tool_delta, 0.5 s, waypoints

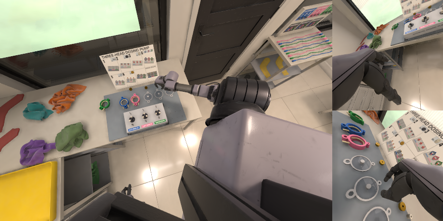R -56 859 499, -1 100 -2, -87 0 50, 13, tips 15 27 124, 22 66 125, 5 43 74, -11 40 66, -27 38 59. L -164 710 -249, 0 100 0, 78 0 -63, 96, tips 15 12 123, 26 -105 124, 5 -106 125, -16 -106 122, -40 -102 103. Base. Camera 1732, 0 95 31, 100 0 0

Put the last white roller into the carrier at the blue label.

R358477521499498548500t500500500i500500500m500500500r500500500l500500499 L500500500500500500500
